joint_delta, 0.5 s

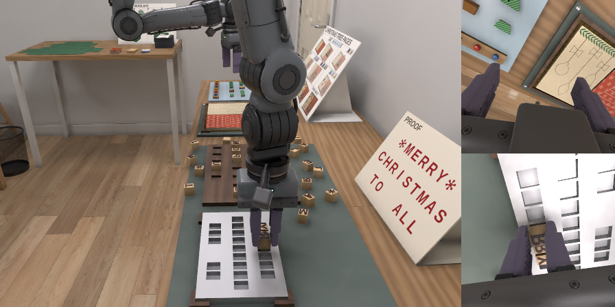R joints 33 87 -110 89 -14 -1 22, 122 -606 52, 0 0 -100, -94 35 0, 21. L joints -6 1 -2 107 3 -101 -1, 395 242 148, 0 0 -100, 0 -100 0, 94. Torso joints 695. Base. Camera -122 -1081 465, 32 84 -43, 93 -36 -1

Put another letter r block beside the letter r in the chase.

R489476496474515504507510 B500500500
